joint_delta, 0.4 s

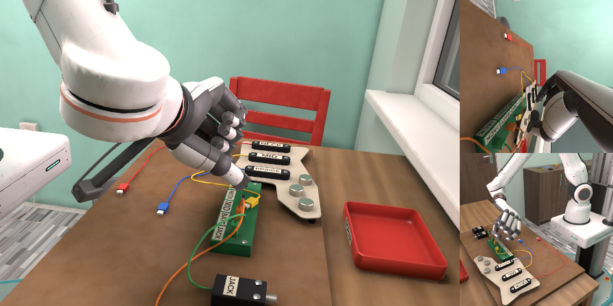R joints 26 20 118 -89 -91 13, 569 10 852, 64 39 -66, -43 90 11, 10, tips 24 44 155, 25 89 157, 8 62 105, -14 57 94, -30 55 84. Torso joints 397. Base. Camera 621 -515 1106, -12 91 -40, 99 15 6

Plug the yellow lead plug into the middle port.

R446559348395401690500t500501500i499500500m500500499r500500500l500500500 B500500500
